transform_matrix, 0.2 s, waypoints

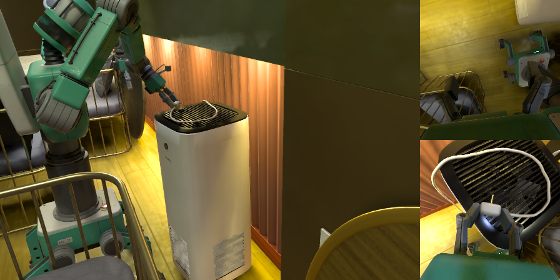R 450 -35 778, 51 -39 -77, -60 -80 0, 40. L 330 306 800, 0 0 -100, 0 -100 0, 116. Base. Camera 43 -1335 1156, 36 85 -38, 91 -42 -6
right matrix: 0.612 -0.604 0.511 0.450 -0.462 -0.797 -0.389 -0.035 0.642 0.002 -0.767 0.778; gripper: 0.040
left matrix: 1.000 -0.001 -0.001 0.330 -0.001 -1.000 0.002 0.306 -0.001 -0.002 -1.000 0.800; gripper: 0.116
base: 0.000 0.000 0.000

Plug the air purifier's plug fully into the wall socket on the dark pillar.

right matrix: 0.611 -0.604 0.512 0.450 -0.460 -0.797 -0.392 -0.035 0.645 0.004 -0.765 0.778; gripper: 0.001
left matrix: 1.000 0.000 -0.001 0.330 0.000 -1.000 0.001 0.306 -0.001 -0.001 -1.000 0.800
